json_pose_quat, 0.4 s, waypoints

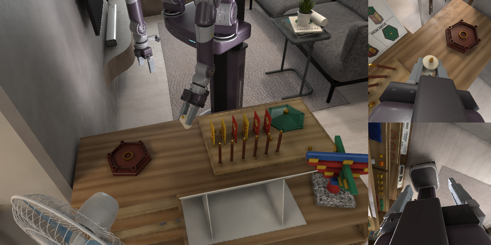R 329 -117 170, 0 -1 -100, 0 -100 1, 94. L 452 361 182, 67 15 -73, 10 -99 -11, 34. Base. Camera 928 1065 996, -40 -60 -70, -77 63 -10
{"right": {"position": [0.329, -0.117, 0.170], "rotation": [0.003, 1.000, 0.000, 0.001], "gripper": 0.094}, "left": {"position": [0.452, 0.361, 0.182], "rotation": [0.068, -0.928, -0.026, -0.364], "gripper": 0.034}, "base": [0.000, 0.000, 0.000]}

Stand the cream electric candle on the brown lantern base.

{"left": {"position": [0.520, 0.325, 0.141], "rotation": [0.031, -0.874, -0.035, -0.483], "gripper": 0.000}}
